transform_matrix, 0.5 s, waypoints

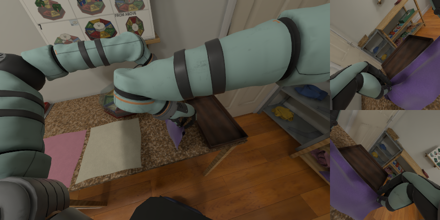R 389 76 969, 1 0 -100, 54 -84 1, 0, tips 14 34 103, 21 43 105, 4 48 104. L 554 182 967, 1 -1 -100, -54 84 -1, 0, tips 13 -38 102, 18 -48 106, 3 -46 104. Base. Head 20 36. Camera 195 42 1265, 60 27 -75, 33 -94 -7
right matrix: 0.840 0.543 0.005 0.389 0.543 -0.840 -0.004 0.076 0.002 0.006 -1.000 0.969; gripper: 0.000; thumb: 0.014 0.034 0.103; index: 0.021 0.043 0.105; middle: 0.004 0.048 0.104
left matrix: -0.839 -0.544 0.006 0.554 -0.544 0.839 -0.010 0.182 0.000 -0.012 -1.000 0.967; gripper: 0.000; thumb: 0.013 -0.038 0.102; index: 0.018 -0.048 0.106; middle: 0.003 -0.046 0.104
base: 0.000 0.000 0.000
head: 0.352 0.621

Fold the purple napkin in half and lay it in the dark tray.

right matrix: 0.840 0.543 0.000 0.394 0.543 -0.840 0.002 0.069 0.001 -0.002 -1.000 0.967; thumb: 0.015 0.050 0.096; index: 0.017 0.030 0.099; middle: 0.004 0.044 0.102
left matrix: -0.843 -0.539 -0.005 0.559 -0.539 0.843 -0.006 0.175 0.007 -0.002 -1.000 0.966; thumb: 0.015 -0.051 0.096; index: 0.017 -0.033 0.099; middle: 0.004 -0.043 0.102
base: 0.060 -0.093 -0.001
